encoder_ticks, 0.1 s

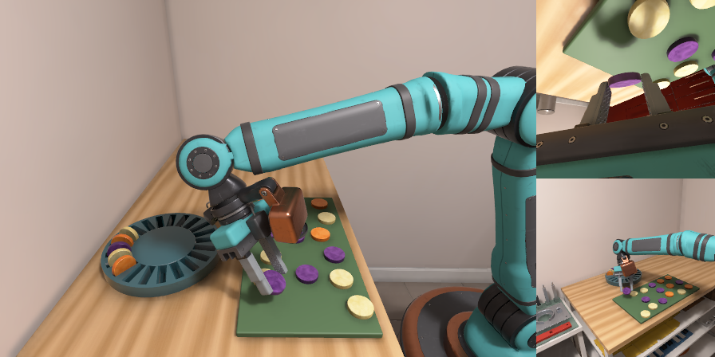R joints -5 18 85 21 104 -142, 726 135 76, -46 30 -83, -55 -84 0, 43. Base. Camera 757 515 455, -5 -89 -45, -100 5 1
1991,2248,3016,2282,3228,436,43,0,0,2048

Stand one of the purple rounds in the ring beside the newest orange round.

1981,2258,2962,2200,3168,426,39,0,0,2048
